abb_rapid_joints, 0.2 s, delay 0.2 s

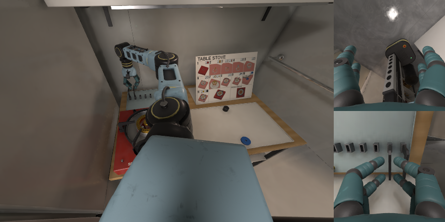R joints 76 87 -77 57 90 -89 -47, 362 -682 951, 0 1 -100, 96 30 0, 15, tips 19 -16 131, 19 15 131, -19 16 131, -19 -15 131. L joints 77 142 -46 133 -61 109 -34, 156 458 1133, -4 7 -100, 83 -55 -8, 112, tips 19 66 131, 19 -66 131, -19 -66 131, -19 66 131. Torso joints 696. Base. Head -83 48. Camera 60 -80 1395, 8 -67 -74, -99 -12 0
T_ROB_R: MoveAbsJ [75.6,86.8,-76.9,57.1,90.4,-88.9,-47.0], vmax, fine, tool0;
T_ROB_R: g_MoveTo 14.6;
T_ROB_R: Set_thumb [18.7,-15.8,131.5];
T_ROB_R: Set_index [18.6,15.0,130.8];
T_ROB_R: Set_middle [-18.6,15.6,130.9];
T_ROB_R: Set_ring [-18.6,-15.4,131.1];
T_ROB_L: MoveAbsJ [76.7,141.5,-46.5,132.9,-61.4,109.5,-34.3], vmax, fine, tool0;
T_ROB_L: g_MoveTo 111.7;
T_ROB_L: Set_thumb [18.6,66.1,131.1];
T_ROB_L: Set_index [18.6,-66.1,131.0];
T_ROB_L: Set_middle [-18.6,-66.1,131.0];
T_ROB_L: Set_ring [-18.6,66.1,131.0];
Set_torso [695.6];
Set_base [0.0,0.0,0.0];
Set_head [-83.0,47.6];

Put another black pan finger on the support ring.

T_ROB_R: MoveAbsJ [73.6,86.6,-78.1,57.1,91.8,-85.9,-46.8], vmax, fine, tool0;
T_ROB_R: g_MoveTo 14.7;
T_ROB_R: Set_index [18.6,14.4,130.8];
T_ROB_R: Set_middle [-18.6,14.9,130.8];
T_ROB_R: Set_ring [-18.6,-14.8,131.0];
